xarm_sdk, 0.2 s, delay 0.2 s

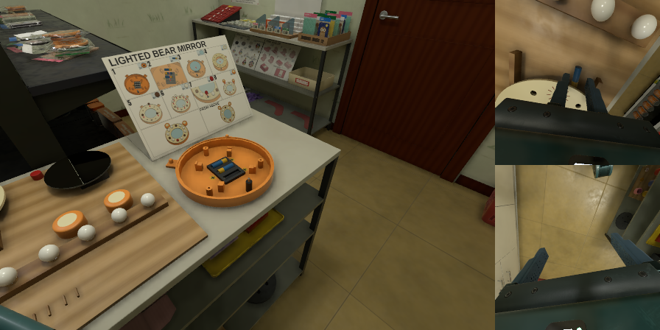R 341 -338 208, 0 0 -100, 0 100 0, 110. L 115 635 68, 0 0 -100, -92 38 0, 28. Base. Head 17 39. Camera 111 25 447, 74 23 -63, 30 -96 0
right.set_servo_cartesian([341.3, -338.1, 207.6, -180.0, 0.0, 180.0])
right.set_gripper_position(850)
left.set_servo_cartesian([114.6, 635.4, 67.9, -179.8, -0.1, -112.4])
left.set_gripper_position(217)
base.move(0.0, 0.0, 0.0)
head.move(17.2, 39.1)

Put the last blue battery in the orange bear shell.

right.set_servo_cartesian([341.2, -338.1, 207.5, -180.0, 0.0, 180.0])
left.set_servo_cartesian([116.7, 640.1, 45.5, -179.8, -0.1, -112.9])
left.set_gripper_position(186)
